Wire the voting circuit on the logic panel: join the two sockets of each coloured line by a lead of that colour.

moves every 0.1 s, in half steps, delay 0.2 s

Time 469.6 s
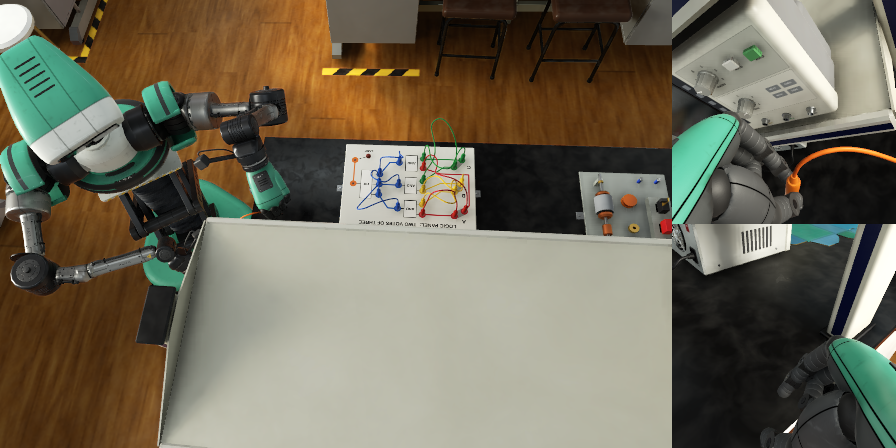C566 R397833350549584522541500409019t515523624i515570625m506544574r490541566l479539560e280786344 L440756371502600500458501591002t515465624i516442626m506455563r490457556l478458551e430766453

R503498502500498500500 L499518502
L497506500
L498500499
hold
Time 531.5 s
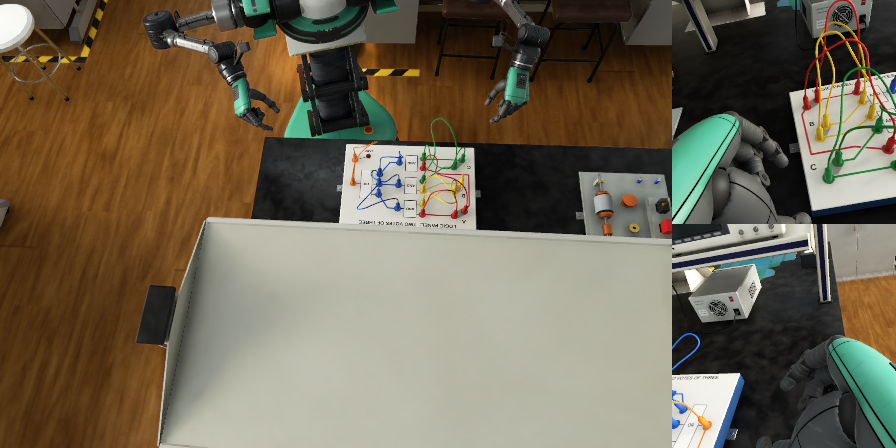C566 R428783456572567479473500404030t515516625i515578625m506543574r490540566l478539560e337778541 L586798465458590497489498599029t515484624i515423626m506457574r490460566l478461559e588779569

hold
hold
hold
hold
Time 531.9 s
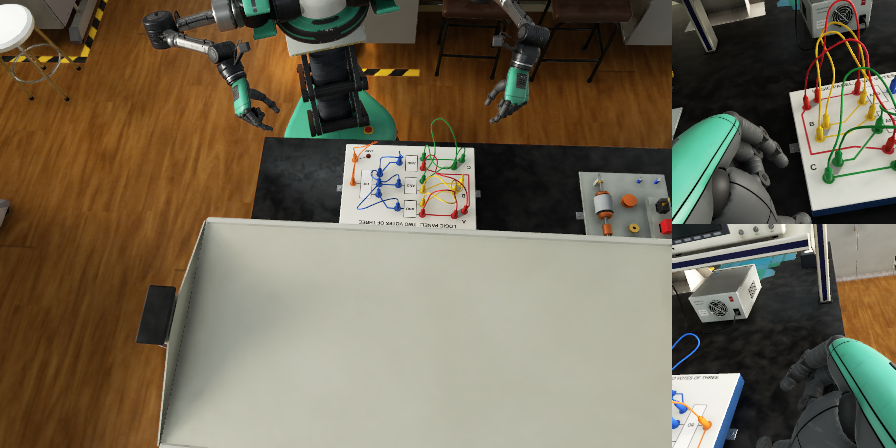C566 R428783456572567479473500404030t515516625i515578625m506543574r490540566l478539560e337778541 L586798465458590497489498599029t515484624i515423626m506457574r490460566l478461559e588779569

done
